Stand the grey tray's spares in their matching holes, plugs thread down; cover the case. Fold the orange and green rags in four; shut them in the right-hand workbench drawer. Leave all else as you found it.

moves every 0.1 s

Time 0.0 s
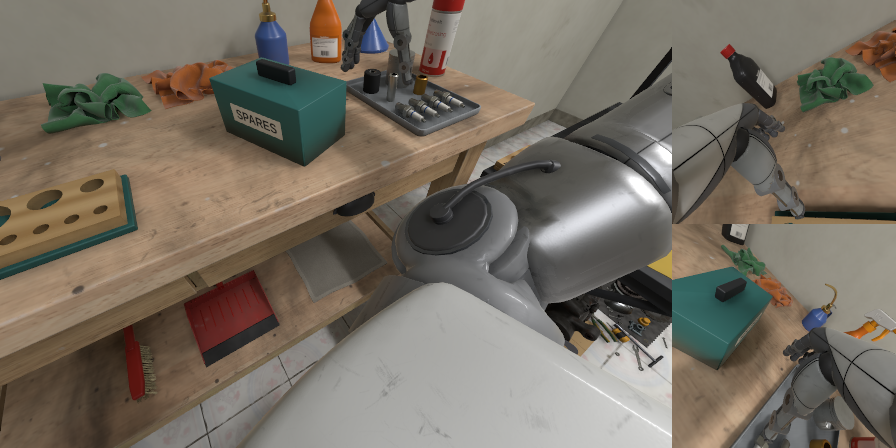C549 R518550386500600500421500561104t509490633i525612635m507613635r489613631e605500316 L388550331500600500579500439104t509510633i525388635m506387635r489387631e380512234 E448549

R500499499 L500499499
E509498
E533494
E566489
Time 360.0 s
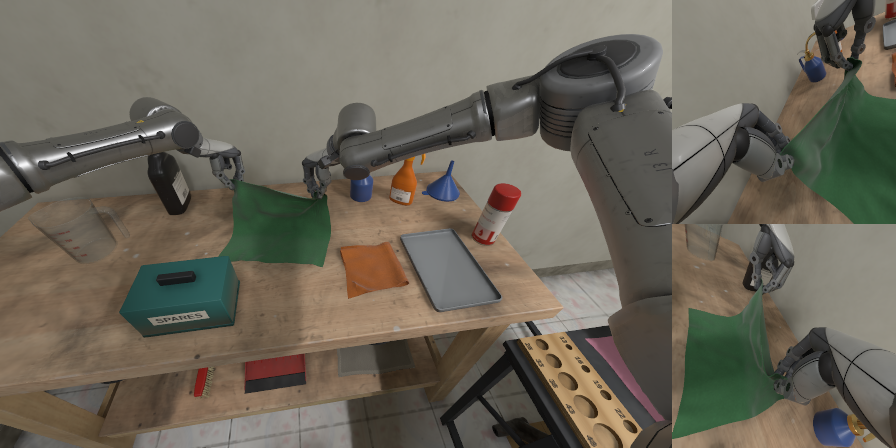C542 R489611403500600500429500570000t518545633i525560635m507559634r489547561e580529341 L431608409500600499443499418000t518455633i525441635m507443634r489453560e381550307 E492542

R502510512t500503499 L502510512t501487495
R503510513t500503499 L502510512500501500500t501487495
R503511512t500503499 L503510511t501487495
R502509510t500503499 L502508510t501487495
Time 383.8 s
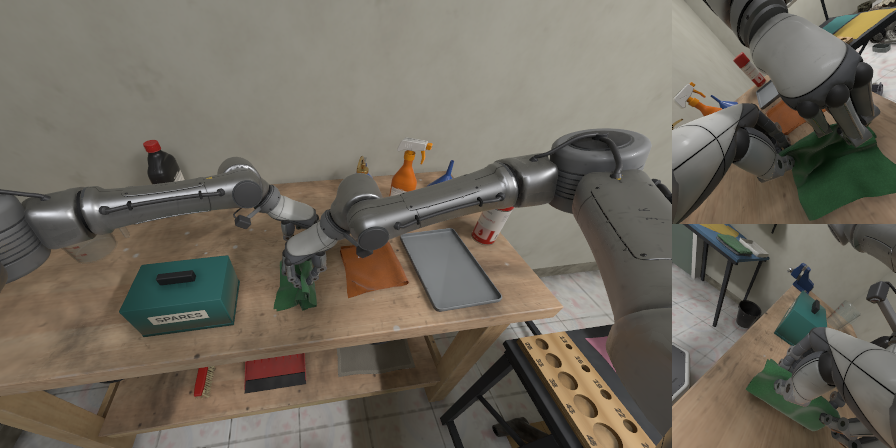C542 R485629345498600499401497486001t518545632i525562635m506561634r489547560e594555340 L481629370503600500401503485001t518456633i525439635m507438635r489453560e389564313 E492542

R509512500t500511496 L509511500t501487495
R509511500t500511496 L509511500t501487495
R509511500t500511496 L509511500t501487495
R509511500t500511496 L509511500t501487495
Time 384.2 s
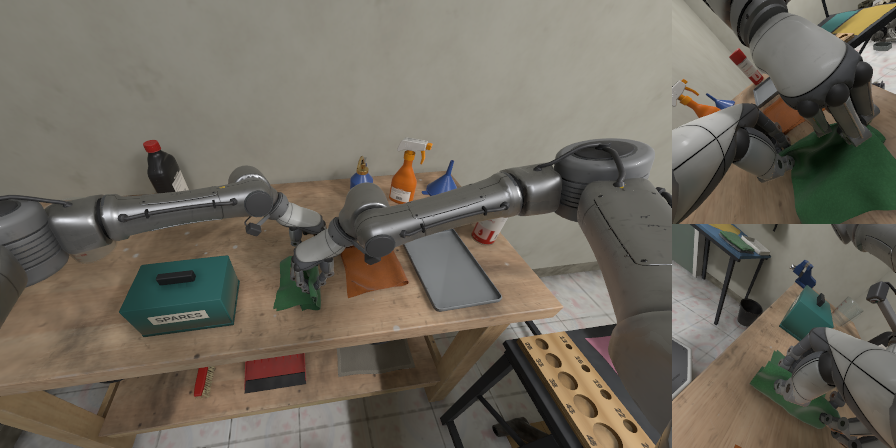C542 R488634346497600499401497486001t518545632i525562635m506561634r489547560e597558338 L485634371502600500401502485001t518456633i525439635m507438635r489453560e392568314 E492542

R509511500t500511496 L509511500t501487495
R509511500t500511496 L508510500t501487495e510505505
R507509500t500511496 L507509499t501487495
R505506499t500511496 L505506499t501487495
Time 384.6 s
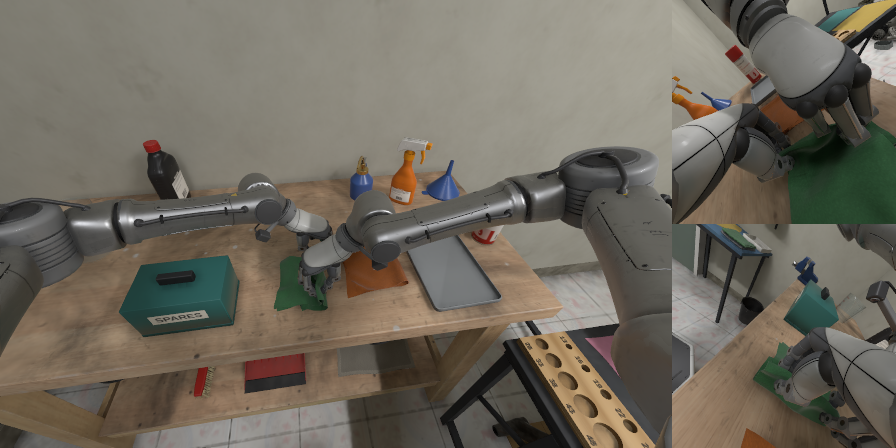C542 R492639346497600499401497486001t518545632i525562635m506561634r489547560e599560337 L489639371502600500401502485001t518456633i525439635m507438635r489453560e395570316 E492542

R503505499t500511496e500501500 L503505499t501487495
R502503499t500511496e498498501 L502502499t501487495
Rt500511496 Lt501487495
Rt500511496 L500500499t501487495
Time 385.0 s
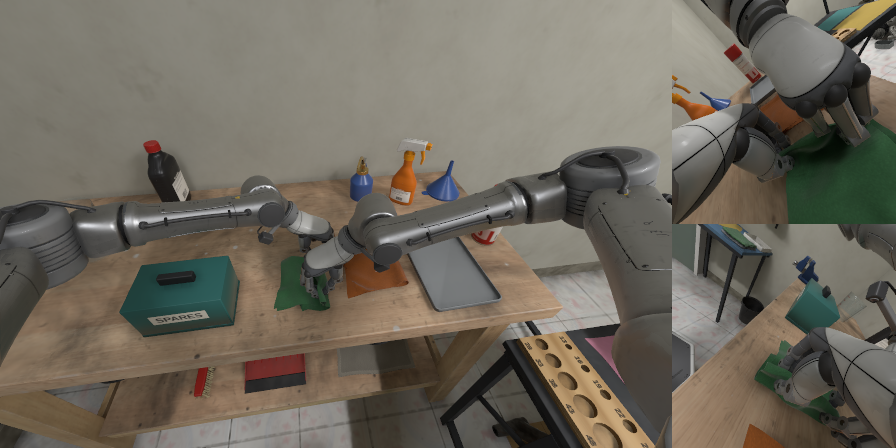C542 R493640347497600500401497486001t518545632i525562635m506561634r489547560e600560337 L489640371503600500401503485001t518456633i525439635m507438635r489453560e396571316 E492542

Rt500511496 Lt501487495
R500500498t500511496 Lt501487495
Rt500511496 Lt501487495
Rt500511496 Lt501487495
Rt500511496 L499500499t501487495
Rt500511496 Lt501487495
Rt500511496 Lt501487495
Rt500511496 Lt501487495
Rt500511496 Lt501487495
R499499499t500511496 L500499499t501487495
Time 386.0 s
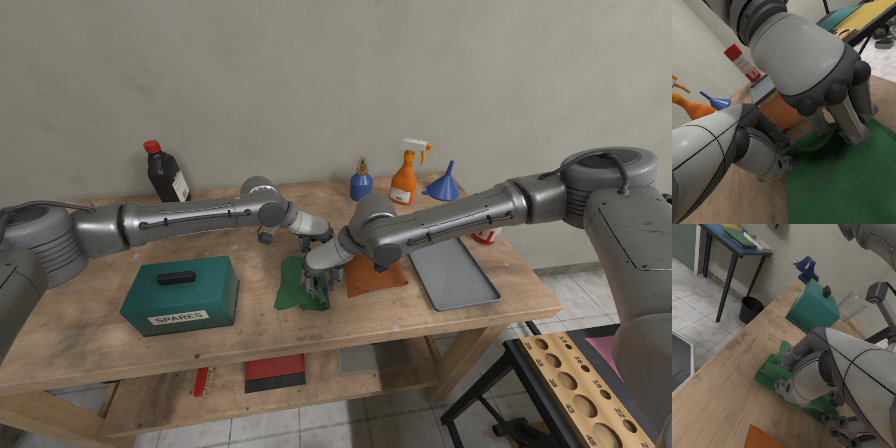C542 R493640346497600500401497486001t518545632i525562635m506561634r489547560e600560337 L489640372503600500401503485001t518456633i525439635m507438635r489453560e396571316 E492542

R497493499t500511496 L498493499t501487495
R494486499t500511496 L495487500t501487495
R491477500500501500500t500511496 L493479500500501500500t501487495
R489471500500502500500t500511496 L491473500500502500500t501487495
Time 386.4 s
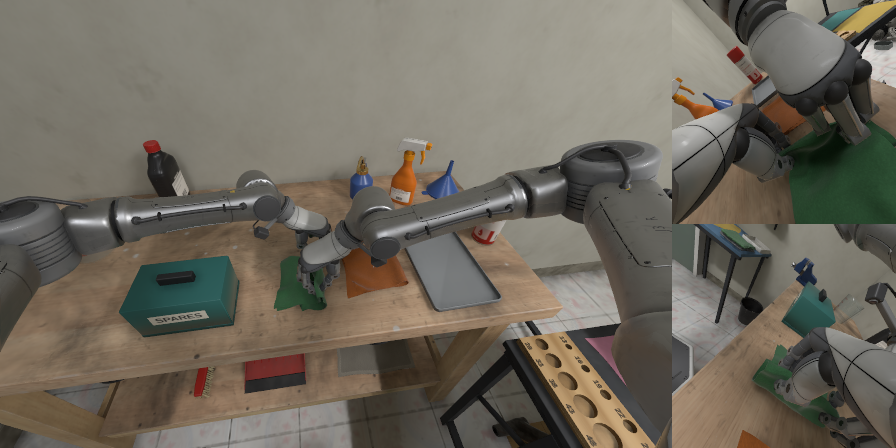C542 R491635347498600499401497486001t518545632i525562635m506561634r489547560e599557337 L487635372502600500401502486001t518456633i525439635m507438635r489453560e394568315 E492542

R488469501t500511496 L490470501t501487495
R487468501500501500500t500511496 L490470501500501500500t501487495
R487468501500502500500t500511496 L490470501500502500500t501487495
R487470501500502500500t500511496 L489471501t501487495e497484500
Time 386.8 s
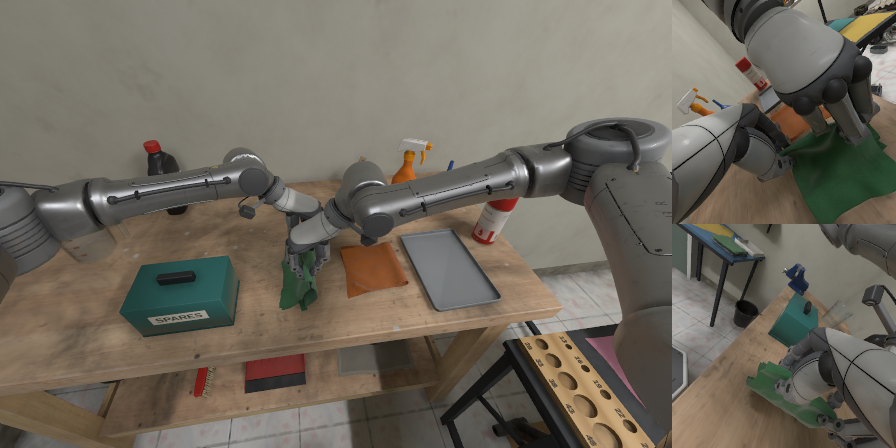C542 R486621348498600499401498489001t518545632i525562635m506561634r489547560e596550339 L483623373503600500401503488001t518456633i525439635m507438635r489453560e391562314 E492542

R484471503500502500500t500511496 L487471503500502500500t501487495e496484499
R481473505500503500500t500511496 L486473504499502500500t501487495e497486499
R478476508500503500500t500511496 L483476507499503500500t501487495e498491499
R476480510500504500500t500511496 L481479509500504500500t501487495
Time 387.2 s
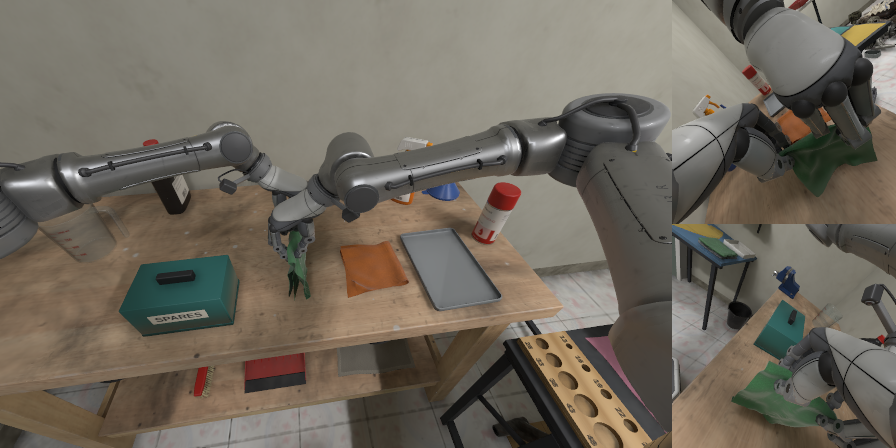C542 R478609350498600499400498493001t518545632i525562635m506561634r489547560e589543341 L477611375503600500400503492001t518456633i525439635m507438635r489453560e389555313 E492542

R474485512501504500500t500511496 L478482511500504500500t501487495
R472489512501504501500t500511496e473495507 L477486513500504501500t501487495
R472490513501505501500t500511496 L476489514500504501500t501487495
R472491514500505500500t500511496 L476491514500505500500t501487495
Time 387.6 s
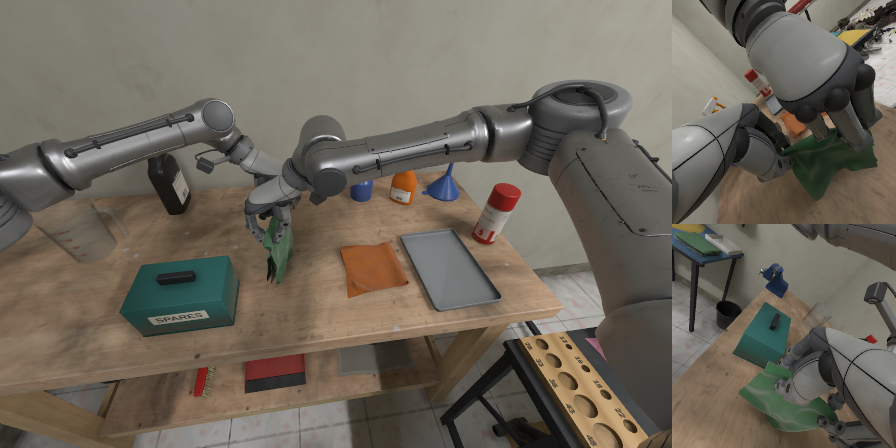C542 R466605356497600500400497499001t518545632i525562635m506561634r489547560e578540344 L467605381503600500400503498001t518456633i525439635m507438635r489453560e389554313 E492542

R472493514500505500500t500511496 L475492514500505500500t501487495
R472494514501505501500t500511496 L475494514500505501500t501487495
R472495514501505501500t500511496 L475495514500505501500t501487495
R473497515501505500500t500511496 L476496515500505500500t501487495
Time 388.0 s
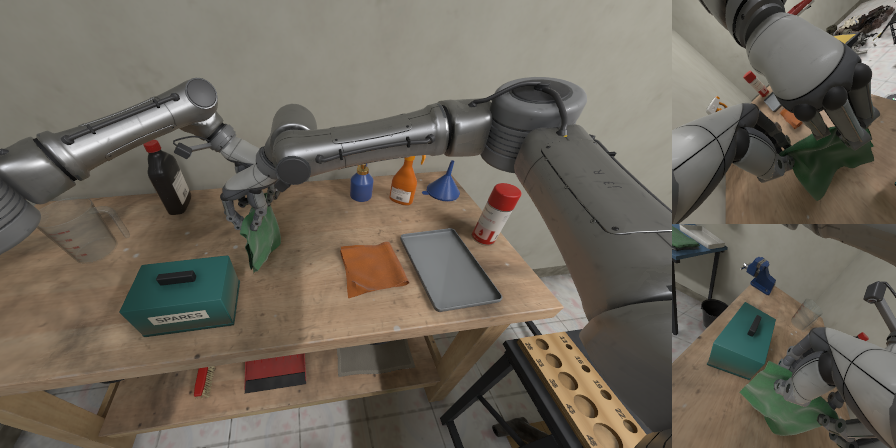C542 R453602363497600499400497506001t518545632i525562635m506561634r489547560e566541345 L456603387503600499400503506001t518456633i525439635m507438635r489453560e391554314 E492542

R473499515501505500500t500511496 L476498515500505500500t501487495
R472500515501505501500t500511496 L476500515500505501500t501487495
R472501515501505501500t500511496e466504500 L476501515500505501500t501487495e522497513
R473502514501505500500t500511496 L476502515500505501500t501487495
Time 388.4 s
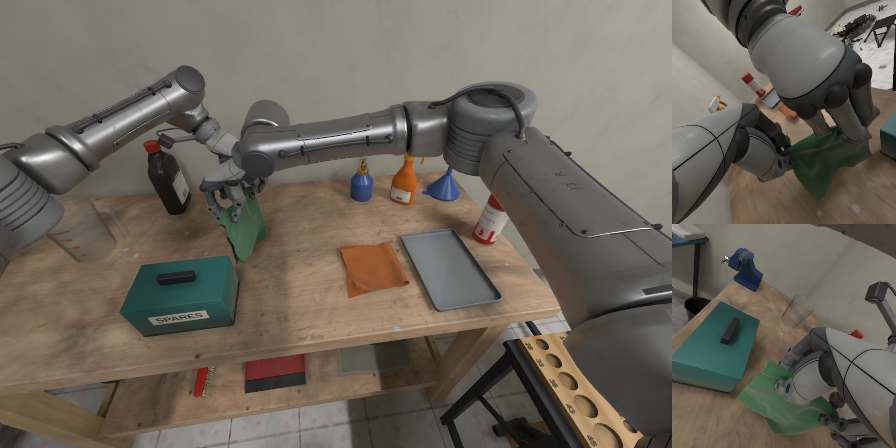C542 R441603370498600500401498514001t518545632i525562635m506561634r489547560e552542346 L445603394503600499401504513001t518456633i525439635m507438635r489453560e397554318 E492542

R477501512501505500500t500511496 L479501513501504501500t501487495
R482501510501504501500t500511496 L484501510501503501500t501487495
R487500507t500511496 L488501506500503501500t501487495
R491500504501502501500t500511496 L493500503t501487495
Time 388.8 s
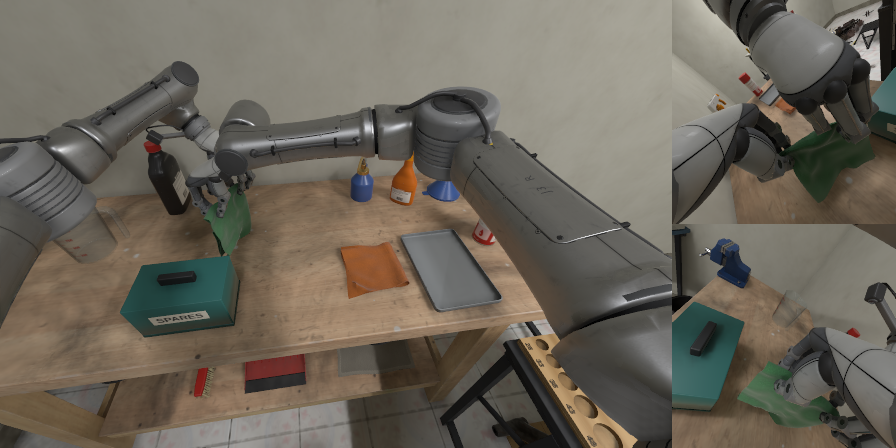C542 R432604375498600500402498519001t518545632i525562635m506561634r489547560e542544345 L436604400504600499402504519001t518456633i525439635m507438635r489453560e406553322 E492542

R496500502t500511496 L498499500t501487495
Rt500511496 Lt501487495
Rt500511496 Lt501487495
Rt500511496 Lt501487495
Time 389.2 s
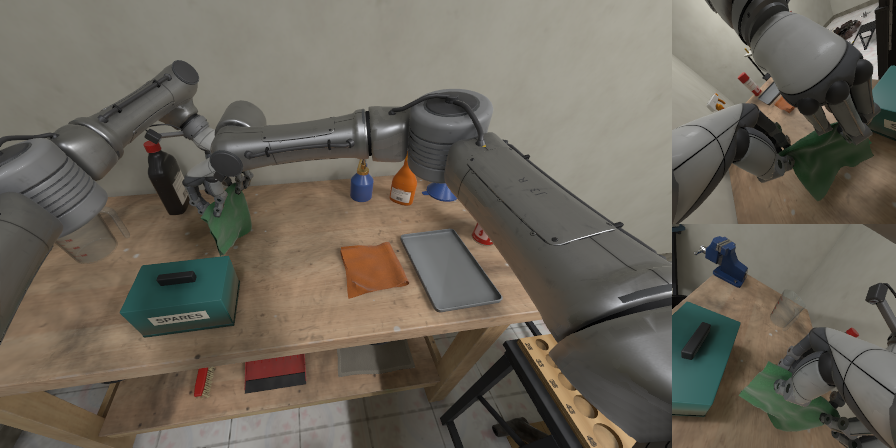C542 R430604375497600500402497520001t518545632i525562635m506561634r489547560e540544344 L435604401503600499402503519001t518456633i525439635m507438635r489453560e408552323 E492542

Rt500511496 Lt501487495
Rt500511496 Lt501487495
Rt500511496 Lt501487495
Rt500511496 L503498496t501487495
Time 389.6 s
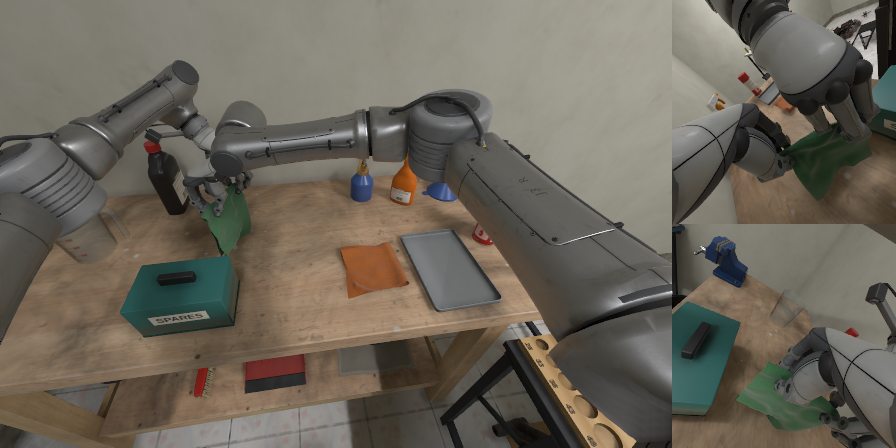C542 R430604375497600501402497520001t518545632i525562635m506561634r489547560e540544344 L435604401503600499402503519001t518456633i525439635m507438635r489453560e408552323 E492542

Rt500511496 Lt501487495
Rt500511496 Lt501487495
Rt500511496 Lt501487495
Rt500511496 Lt501487495
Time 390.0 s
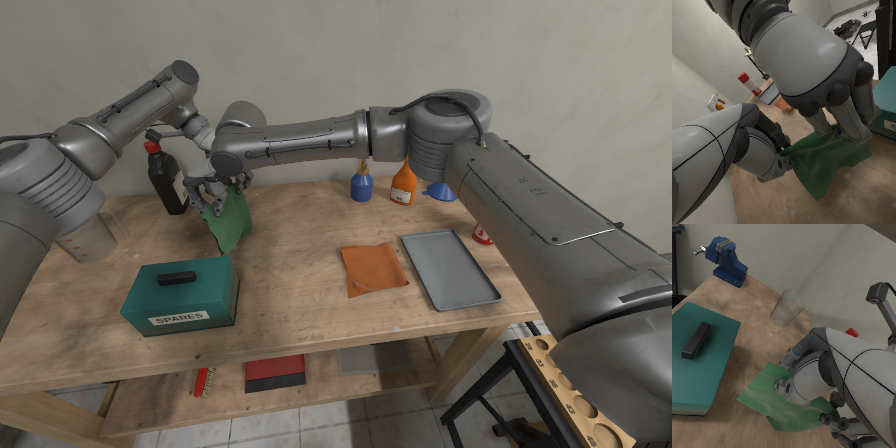C542 R430604375497600501402497520001t518545632i525562635m506561634r489547560e540544344 L436604400503600499402503519001t518456633i525439635m507438635r489453560e407553323 E492542

Rt500511496 Lt501487495
Rt500511496 Lt501487495
Rt500511496 Lt501487495
Rt500511496 Lt501487495
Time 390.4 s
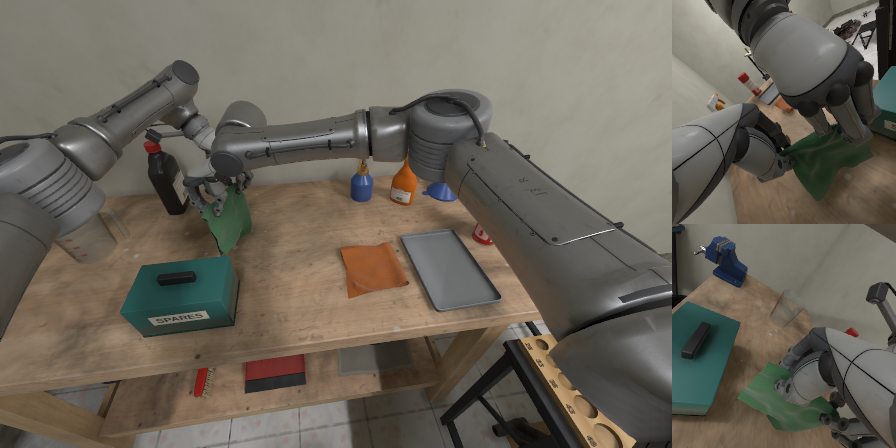C542 R430604375497600501402497520001t518545632i525562635m506561634r489547560e540544344 L436604400503600499402503519001t518456633i525439635m507438635r489453560e407553323 E492542

Rt500511496 Lt501487495
Rt500511496 Lt501487495
R502500499t500511496 L502500497t501487495
R502502499t500511496 L503503496t501487495
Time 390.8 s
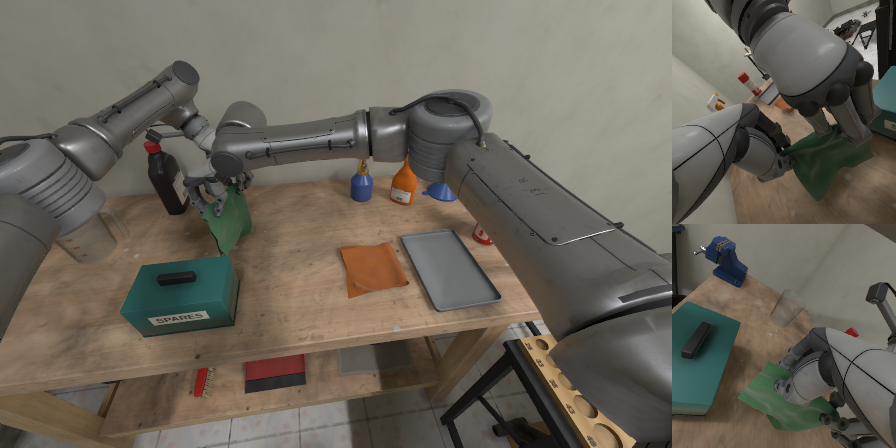C542 R430604376497600501402497520001t518545632i525562635m506561634r489547560e541544344 L436604400503600499402503519001t518456633i525439635m507438635r489453560e407553323 E492542

R504506498t500511496 L504506496t501487495
R506510497t500511496 L505509496t501487495
R509511497t500511496 L509510496t501487495
R512509497t500511496 L512508495t501487495
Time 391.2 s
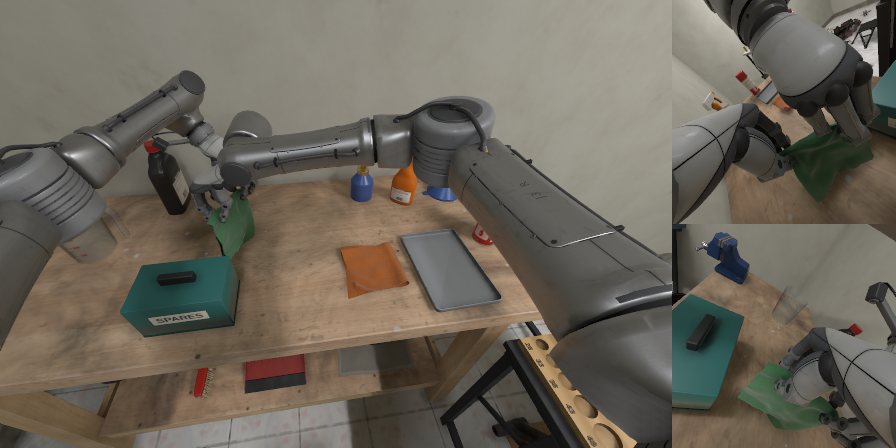C542 R433609375497600501402497520001t518545632i525562635m506561634r489547560e543546345 L438609400503600499402503519001t518456633i525439635m507438635r489453560e407555322 E492542

R514506496t500511496 L514506495t501487495
R515504495t500511496e510501502 L515504494t501487495
R515503495t500511496 L516503494t501487495
R515504496t500511496 L515503495t501487495
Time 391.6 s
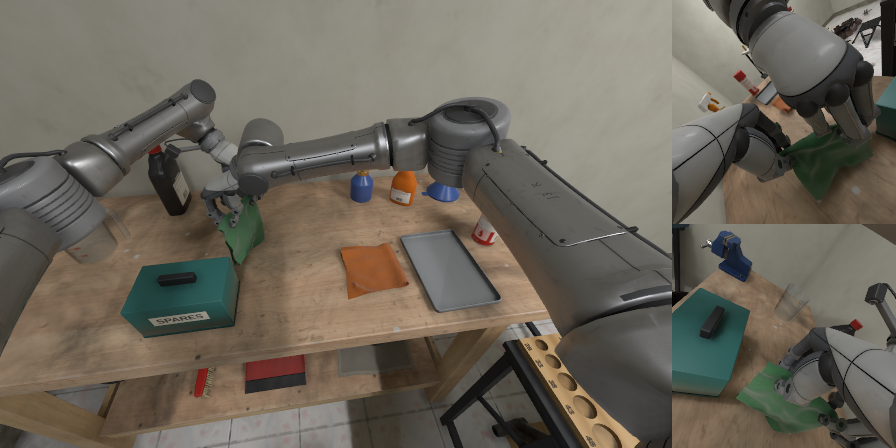C542 R439612374497600501402497520001t518545632i525562635m506561634r489547560e548547346 L444612398503600499402503519001t518456633i525439635m507438635r489453560e405558322 E492542

R515506496t500511496 L515504495t501487495
R514506497t500511496 L514506496t501487495
R513507496t500511496 L513507495t501487495
R513508495t500511496 L513508495t501487495e507502504
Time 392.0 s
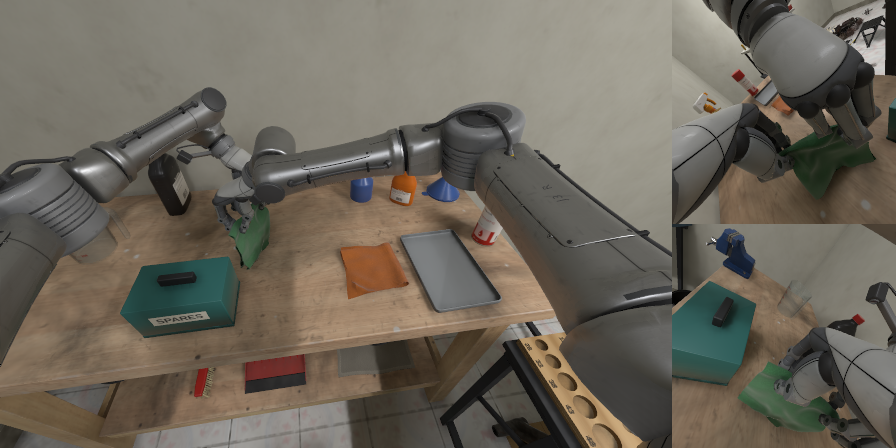C542 R444615373497600501402497520001t518545632i525562635m506561634r489547560e554549346 L450615397503600499402503519001t518456633i525439635m507438635r489453560e405560321 E492542

R513508496t500511496 L512508496t501487495e507502502
R512509496t500511496 L512508496t501487495
R511509497t500511496 L512508496t501487495
R512510496t500511496 L511509496t501487495
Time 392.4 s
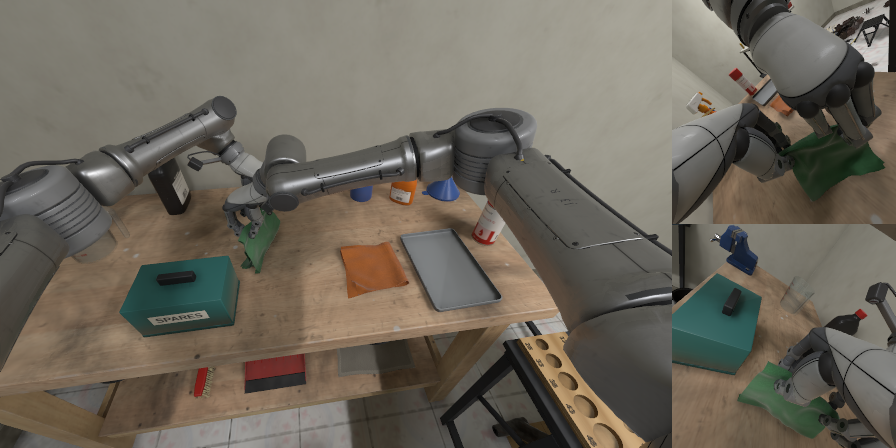C542 R449619372497600501402497520001t518545632i525562635m506561634r489547560e559551346 L455618396503600499402503519001t518456633i525439635m507438635r489453560e406561322 E492542

R512509497t500511496e508504500 L511509496t501487495
R512509497t500511496 L511509496t501487495
R511509496t500511496 L512509496t501487495
R511510496t500511496 L512509495t501487495
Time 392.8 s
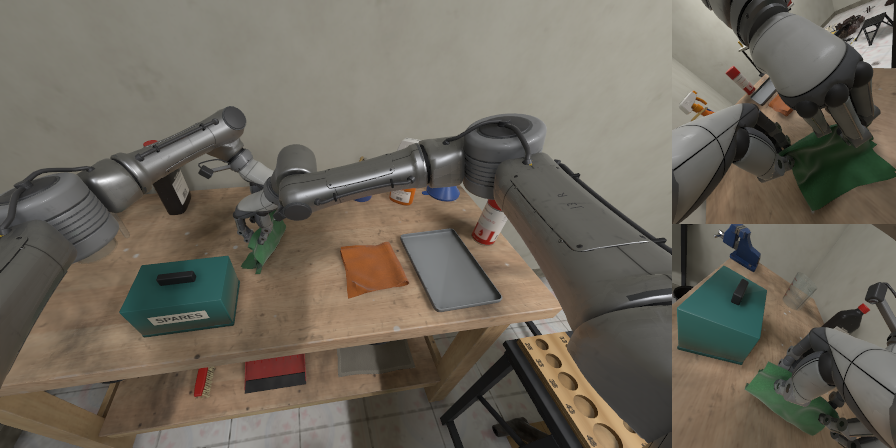C542 R454623371497600501402497520001t518545632i525562635m506561634r489547560e564553346 L459623395503600499402503519001t518456633i525439635m507438635r489453560e407564322 E492542

R512510496t500511496 L512509495t501487495
R512509497t500511496 L511509496t501487495
R512509497t500511496 L511509496t501487495
R511510496t500511496 L511509496t501487495
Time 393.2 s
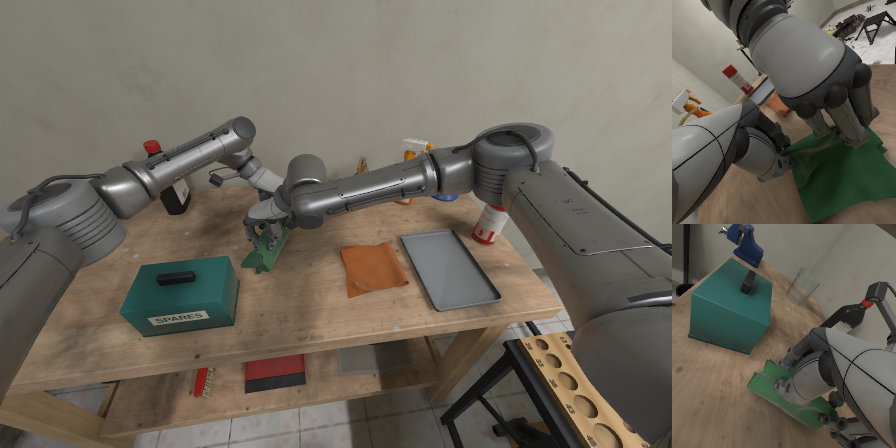C542 R459627370497600501402497520001t518545632i525562635m506561634r489547560e568556346 L464628394503600499402503519001t518456633i525439635m507438635r489453560e408566322 E492542

R511509496t500511496 L511509496t501487495
R511509496t500511496 L511509496t501487495
R511509496t500511496 L511509496t501487495
R511509496t500511496 L511509496t501487495
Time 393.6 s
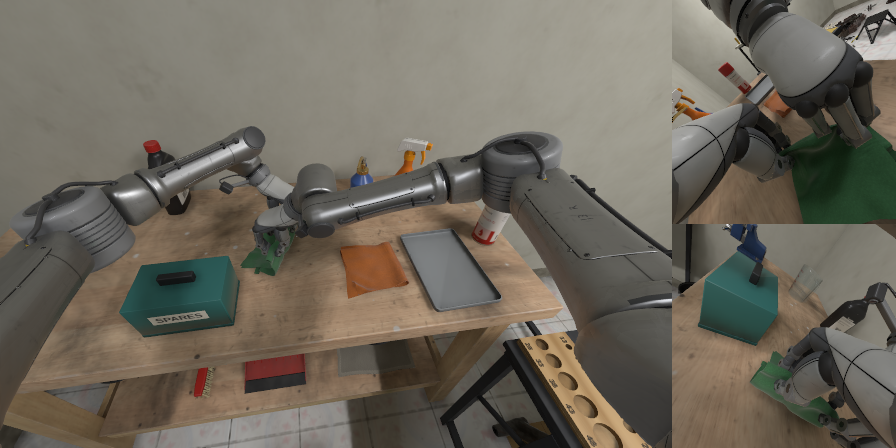C542 R463632369497600501402497520001t518545632i525562635m506561634r489547560e572559345 L469632393503600499402503519001t518456633i525439635m507438635r489453560e410569322 E492542

R511510497t500511496 L511509496t501487495
R511510497t500511496 L512509496t501487495
R512509496t500511496 L512508496t501487495
R512508496t500511496 L512508496t501487495
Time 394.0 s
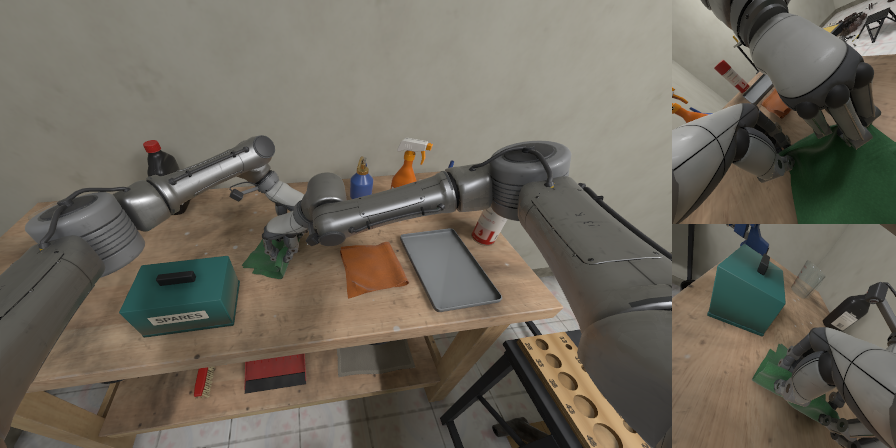C542 R468636368497600501402497520001t518545632i525562635m506561634r489547560e577562344 L474636392503600499402503519001t518456633i525439635m507438635r489453560e412572323 E492542

R513507496t500511496 L512507496t501487495e511502503
R513506496t500511496 L513505496t501487495
R514505495t500511496 L514503496t501487495
R514503496t500511496e509497498 L514503495t501487495
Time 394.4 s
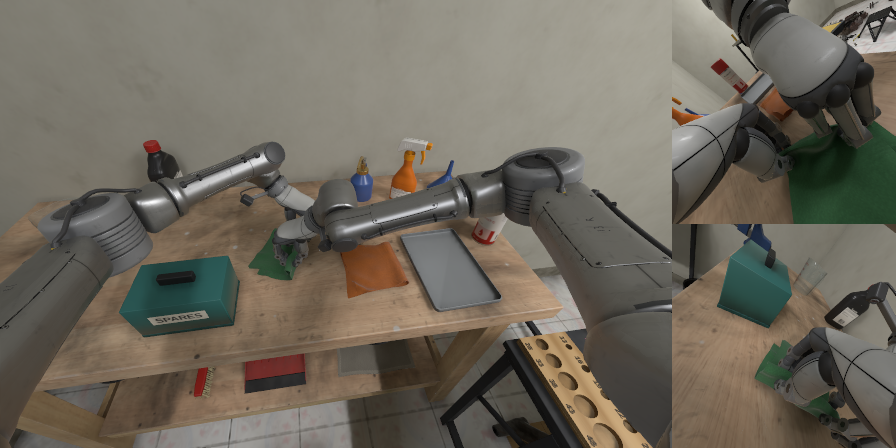C542 R474639367497600501402497520001t518545632i525562635m506561634r489547560e582564343 L479639391503600499402503519001t518456633i525439635m507438635r489453560e415573323 E492542

R514502496t500511496 L514502495t501487495
R514501495t500511496 L514501495t501487495
R514501496t500511496 L514500495t501487495
R512500496t500511496 L512500496t501487495
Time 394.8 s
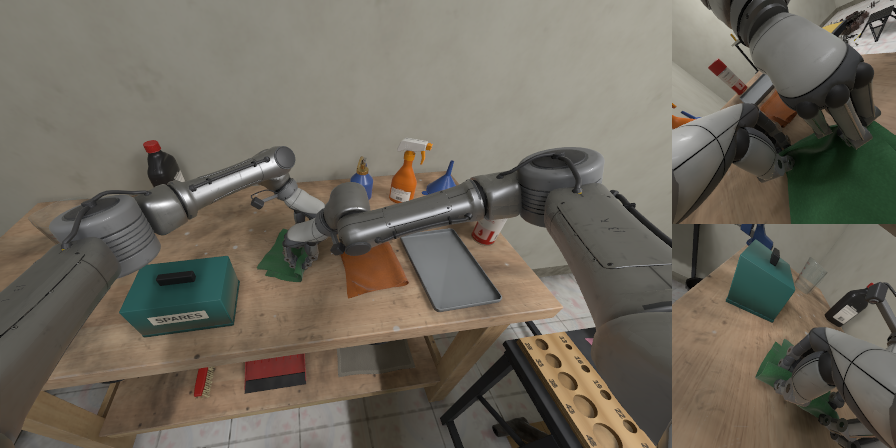C542 R480640365497600501402497520001t518545632i525562635m506561634r489547560e587563341 L486640390503600499402503519001t518456633i525439635m507438635r489453560e418574324 E492542

R510500496t500511496 L509500497t501487495
R507500497t500511496 L506499497t501487495
R504500498t500511496 L504499497t501487495
Rt500511496 Lt501487495
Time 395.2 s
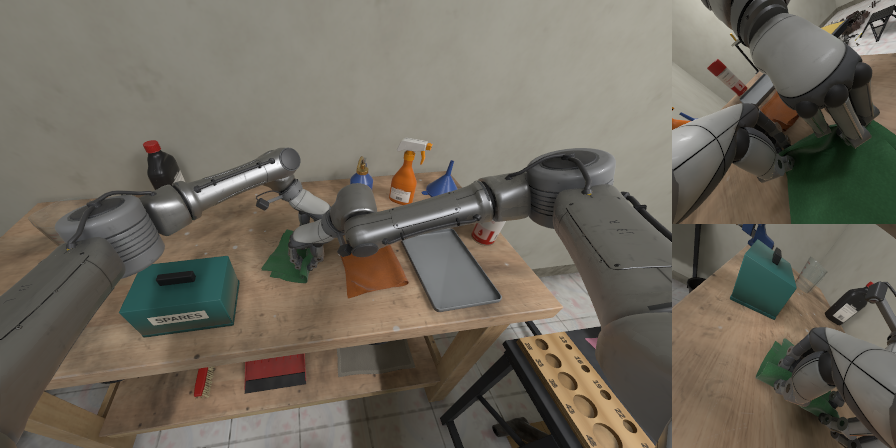C542 R483640365497600501402497520001t518545632i525562635m506561634r489547560e590563340 L488640389503600499402503519001t518456633i525439635m507438635r489453560e419574324 E492542

Rt500511496 Lt501487495
Rt500511496 L500499498t501487495
Rt500511496 Lt501487495
Rt500511496 Lt501487495
Rt500511496 Lt501487495
Rt500511496 L498499499t501487495
R498499498t500511496 L497499500t501487495
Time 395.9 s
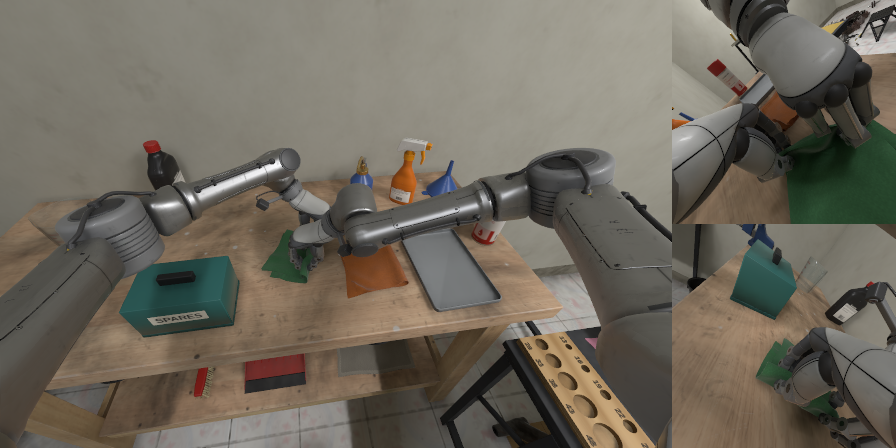C542 R483640365497600501402497520001t518545632i525562635m506561634r489547560e590563340 L488640389503600499402503519001t518456633i525439635m507438635r489453560e419574324 E492542

Rt500511496 Lt501487495
Rt500511496 Lt501487495
R500500499t500511496 Lt501487495
Rt500511496 Lt501487495
Rt500509497i499493498m500495498 Lt500490496i499506497m499506497r500501501
Rt499499499i500499499m500501499r500498504 Lt499499499i500500499m500500499r500502504
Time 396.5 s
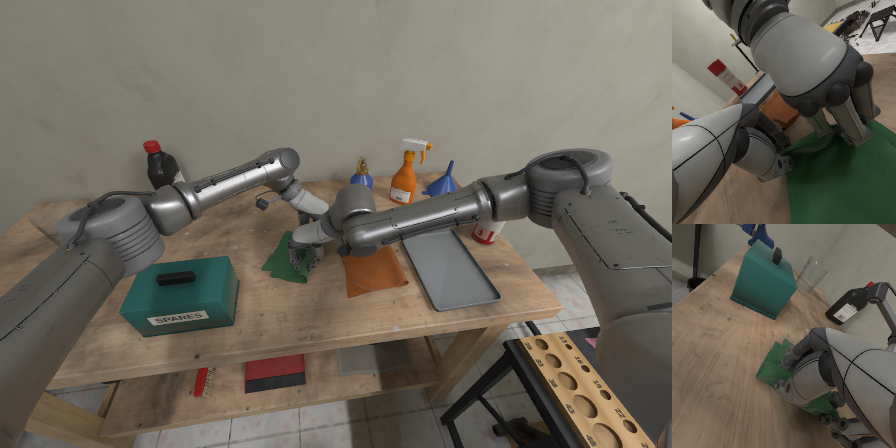C542 R482640365497600501402497520001t518544633i525562635m507561634r489547561e590563340 L488640390503600499402503519002t518456633i525439635m506438635r489454561e419574324 E492542

Rt498489501i501507500m500508501r500497507 Lt498510501i500492500m500493500r500501507
Rt497486502i501509500m500510501r500498507 Lt498514502i500490501m500490501r500502509
Rt497486502i501509501m500509502r500499506 Lt498514501i500490500m500491501r500502507
Rt499493501m500504500r500500505 Lt499507501i500495501
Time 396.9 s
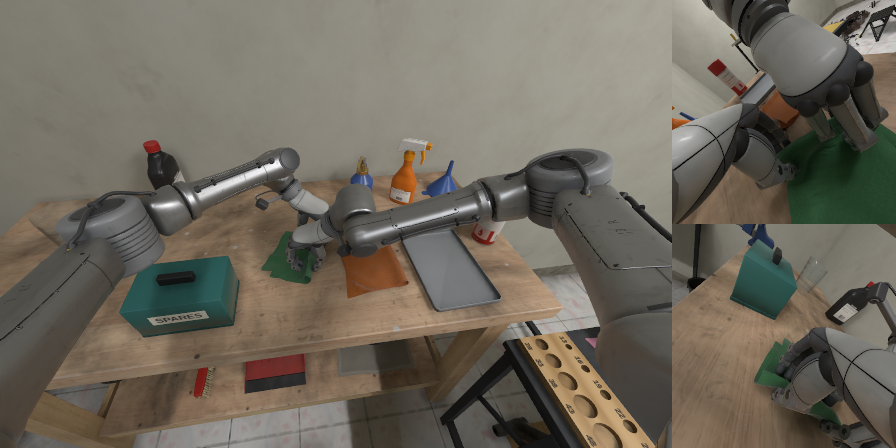C542 R482640365497600501402497520025t515530634i526571636m507571636r489544569e590563340 L488640390503600499402503519025t515470634i525429635m507429635r489456570e419574324 E492542

Ri500501500 Li500499500m500499500
Rr500500502
R500498499t500499500i500501500m500502500 L500498498t500501500i500499500m500499500
R500496499 L500496498
R500493498t500497500i500503500m500503500 L499492499t500502500i500498500m500498500
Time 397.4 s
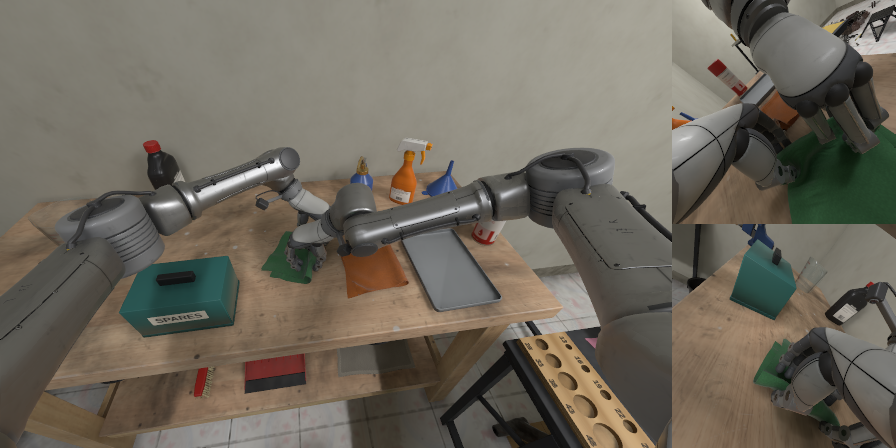C542 R482640365497600501402497520028t515529634i526572636m507573635r489544572e590563340 L488640390503600499402503519027t515471634i525427636m507427635r489457571e419574324 E492542

R500489498 L499489499t500502500i500498500m500498500
R499485499t500497500i500503500m500502500 L500485498t500502500i500498500m500498500
R499480499t500498500m500502500 L500479498t500503500i500497500m500497500
R500475498t500498500i500503500m500503500 L499475499i500498500m500498500e500484503
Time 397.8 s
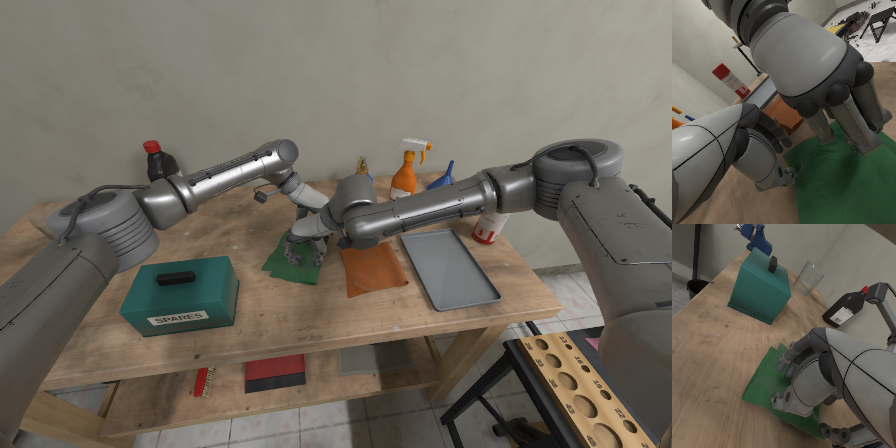C542 R482633365497600501402497520033t514526634i526575636m507575635r489544572e591558340 L488634390503600499402503519032t515473634i526425636m507425635r489457571e417571324 E492542

R500473498t500497500m500503500 L500472498t499503500i500497500m500497500e500483503
R500473499i500503500 L500472498i500499500
R499474498t500497500i500503500m500503500 L499474498t499503500i500497500m500497500
R499481499m500502500 L499481499
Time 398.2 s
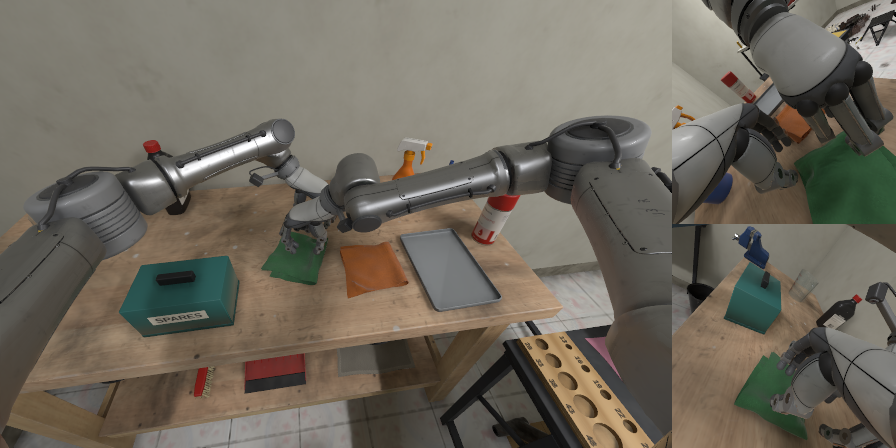C542 R482622365497600501402497520039t514523634i526579636m507579635r489544572e592550340 L488622390503600499402503519038t514476634i526422636m507422635r489457571e415564325 E492542

R500491499 L500491499
R500498499 L500498499
hold
hold
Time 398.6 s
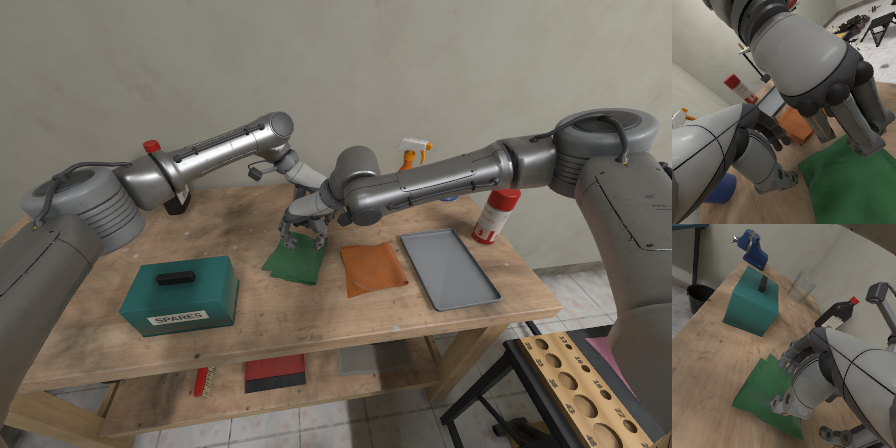C542 R482620365497600501402497520042t514522634i526580636m507580635r489544572e592548340 L488620390503600499402503519041t514478634i526420636m507421635r489457571e415563325 E492542

B497498500
B487493500
B473485501
B461478501
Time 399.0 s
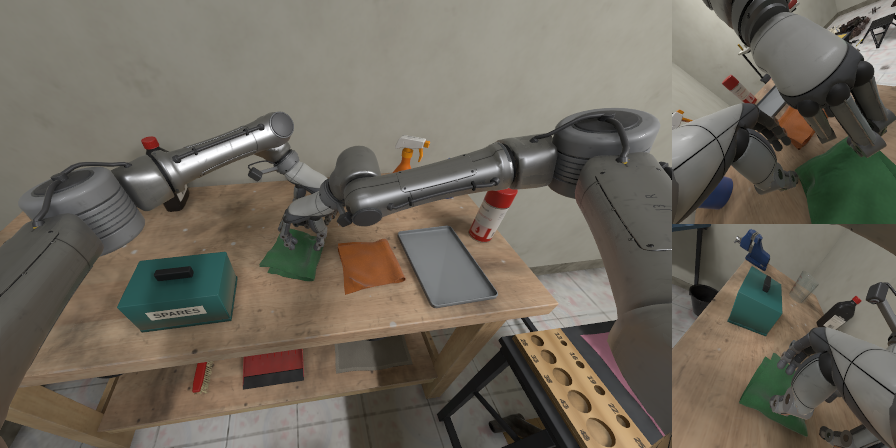C543 R483621364498600500402498520042t514522634i526580636m507580635r489544572e594548338 L488621389503600498402504519041t514478634i526420636m507421635r489457571e417563323 E492542

B455475501
B453474500
B456475500
B464480501
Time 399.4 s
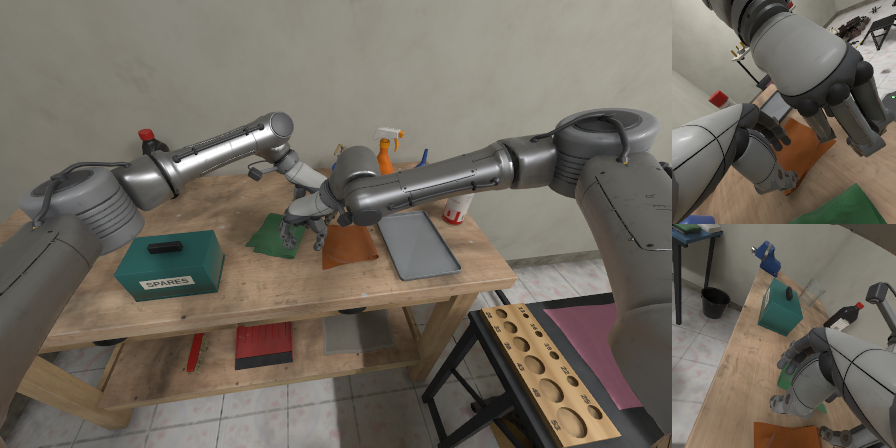C542 R482620365497600501402497520042t514522634i526580636m507580635r489544572e591549341 L487619390503600499402503519041t514478634i526420636m507421635r489457571e415563326 E492542

B477487501
B490495500
hold
hold
